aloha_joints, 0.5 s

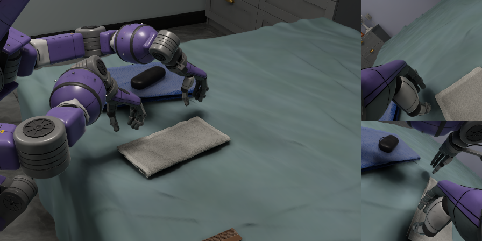R joints 140 -7 -87 96 -117 70 -125, 480 252 74, -1 0 -100, 61 80 -1, 31, tips 15 24 124, 21 70 126, 4 70 126, -13 71 122. L joints 115 69 -56 98 47 -94 73, 631 452 76, 0 0 -100, -60 -80 -1, 32, tips 15 -23 124, 21 -70 125, 4 -70 125, -12 -71 122. Torso joints 23. Camera 875 -737 767, -19 82 -54, 97 26 5
[2.010, 1.204, -0.979, 1.714, 0.824, -1.646, 1.275, 0.34, 0.015, -0.023, 0.124, 0.021, -0.070, 0.125, 0.004, -0.070, 0.125, -0.012, -0.071, 0.122, 2.439, -0.118, -1.512, 1.676, -2.035, 1.219, -2.184, 0.32, 0.015, 0.024, 0.124, 0.021, 0.070, 0.126, 0.004, 0.070, 0.126, -0.013, 0.071, 0.122, 0.023]

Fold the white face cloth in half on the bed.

[2.014, 1.238, -0.966, 1.725, 0.852, -1.626, 1.226, 0.44, 0.015, -0.016, 0.124, 0.021, -0.078, 0.125, 0.004, -0.078, 0.125, -0.012, -0.079, 0.122, 2.472, -0.056, -1.515, 1.751, -2.023, 1.226, -2.139, 0.43, 0.015, 0.016, 0.124, 0.021, 0.077, 0.126, 0.004, 0.077, 0.126, -0.013, 0.078, 0.122, 0.025]
